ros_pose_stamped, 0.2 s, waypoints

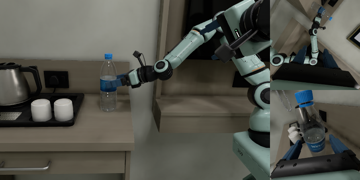R 522 -317 944, 89 -33 -33, -35 -94 0, 94. L 274 41 1157, 14 -93 -35, 49 -25 84, 56. Camera 494 509 1199, -8 -94 -33, -100 7 4
right_pose: {position: {x: 0.5221, y: -0.3168, z: 0.9435}, orientation: {x: 0.803, y: -0.144, z: 0.570, w: 0.102}}
right_gripper: {position: 0.0940}
left_pose: {position: {x: 0.2738, y: 0.0414, z: 1.1572}, orientation: {x: 0.784, y: 0.246, z: -0.088, w: 0.563}}
left_gripper: {position: 0.0560}

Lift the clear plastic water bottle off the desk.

right_pose: {position: {x: 0.5564, y: -0.3291, z: 0.9285}, orientation: {x: 0.814, y: -0.148, z: 0.553, w: 0.100}}
left_pose: {position: {x: 0.2775, y: 0.0351, z: 1.1552}, orientation: {x: 0.808, y: 0.233, z: -0.085, w: 0.535}}
